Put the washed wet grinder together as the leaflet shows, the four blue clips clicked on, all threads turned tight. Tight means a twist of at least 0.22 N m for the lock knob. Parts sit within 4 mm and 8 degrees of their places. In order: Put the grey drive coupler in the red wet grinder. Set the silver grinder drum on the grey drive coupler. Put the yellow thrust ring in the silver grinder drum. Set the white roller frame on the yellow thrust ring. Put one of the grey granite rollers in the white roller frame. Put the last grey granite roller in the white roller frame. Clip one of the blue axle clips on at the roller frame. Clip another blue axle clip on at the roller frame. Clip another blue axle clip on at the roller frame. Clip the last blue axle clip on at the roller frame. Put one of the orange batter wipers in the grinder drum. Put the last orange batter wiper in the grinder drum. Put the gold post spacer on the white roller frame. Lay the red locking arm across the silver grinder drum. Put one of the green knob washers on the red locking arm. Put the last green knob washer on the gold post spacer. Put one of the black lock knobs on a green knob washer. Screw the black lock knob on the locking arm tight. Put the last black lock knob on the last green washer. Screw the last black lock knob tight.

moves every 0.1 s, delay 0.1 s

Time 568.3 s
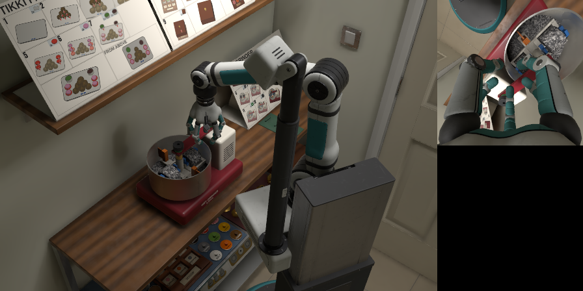C542 R493783575500600499437501577049t500467647i531490647m519526647r480526646l469490646e574689523

R515499502
R511499501
R507499501
hold
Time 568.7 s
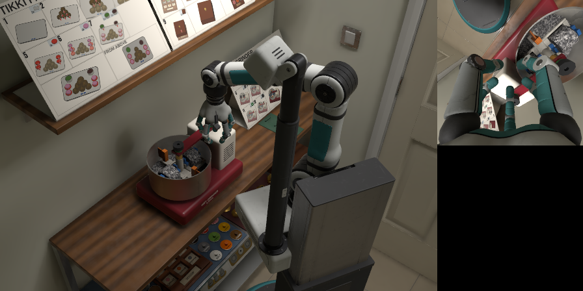C542 R500783576501600499437501577049t500467647i531490647m519526647r480526646l469490646e578689520

hold
hold
hold
hold
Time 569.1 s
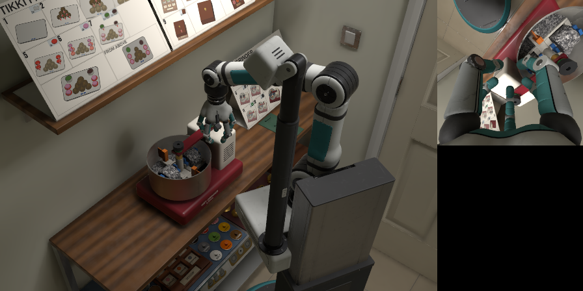C542 R500783576501600499437501577049t500467647i531490647m519526647r480526646l469490646e578689519

hold
hold
hold
hold
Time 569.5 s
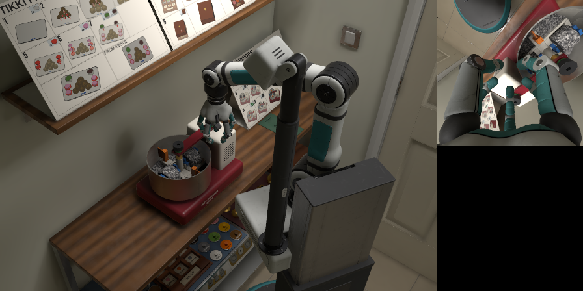C542 R500783576501600499437501577049t500467647i531490647m519526647r480526646l469490646e578689519

done
